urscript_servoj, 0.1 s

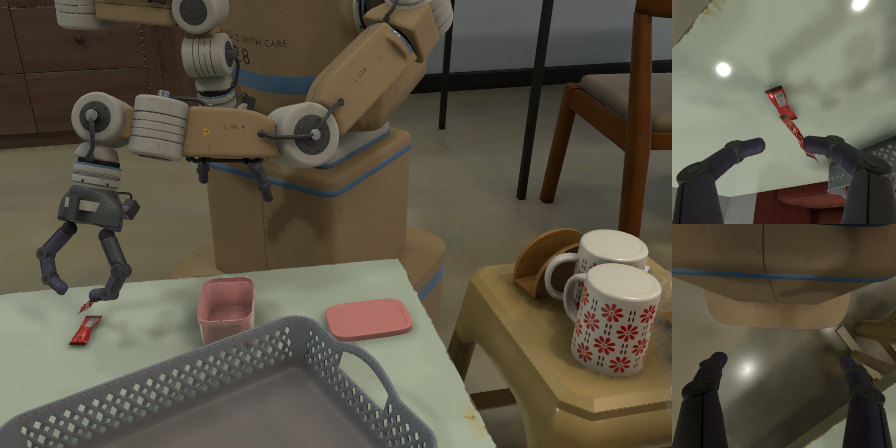R joints 112 -16 -92 100 -84 9 116, 270 25 71, -14 0 -99, 0 100 0, 126, tips 0 -74 146, 0 74 147. L joints 72 -10 -32 60 -31 -89 -15, 638 74 56, 46 9 -88, -21 98 -1, 38, tips 0 28 130, 0 -27 131. Torso joints 77. Camera 1037 739 519, -75 -49 -45, -54 84 -1
servoj([1.9555, -0.2832, -1.5971, 1.7442, -1.4614, 0.1564, 2.0333]) # right
rq_move(0) # right
set_thumb([0.000, -0.074, 0.146]) # right
set_index([0.000, 0.074, 0.147]) # right
servoj([1.2512, -0.1687, -0.5514, 1.0544, -0.5437, -1.5537, -0.2690]) # left
rq_move(178) # left
set_thumb([0.000, 0.028, 0.130]) # left
set_index([0.000, -0.027, 0.131]) # left
set_torso([0.077])

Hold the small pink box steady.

servoj([1.9706, -0.2693, -1.6010, 1.7409, -1.4316, 0.1644, 2.0439]) # right
rq_move(11) # right
set_thumb([0.000, -0.065, 0.146]) # right
set_index([0.000, 0.065, 0.147]) # right
servoj([1.2335, -0.1495, -0.5819, 1.0987, -0.5387, -1.5468, -0.2493]) # left
rq_move(179) # left
set_thumb([0.000, 0.027, 0.130]) # left
